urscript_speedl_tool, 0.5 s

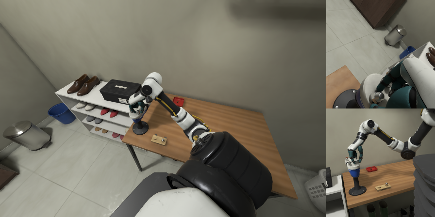R -144 478 437, 1 100 1, -100 1 -3, 12, tips 14 28 124, 16 66 126, 7 43 71, -9 40 63, -21 39 57. Base. Head -47 45. Camera 687, 1 72 70, 100 -1 0

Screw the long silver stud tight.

speedl(in_tool([-0.001, 0.002, 0.000, 0.00, 0.00, -0.86]), a=5)
rq_move(255)
set_thumb([0.002, 0.019, -0.004])
set_index([0.001, -0.018, -0.004])
set_middle([-0.002, 0.001, 0.000])
set_ring([-0.002, 0.001, 0.002])
set_little([0.000, 0.000, 0.003])
set_base([0.000, 0.000, 0.000])
set_head([0.00, 0.00])
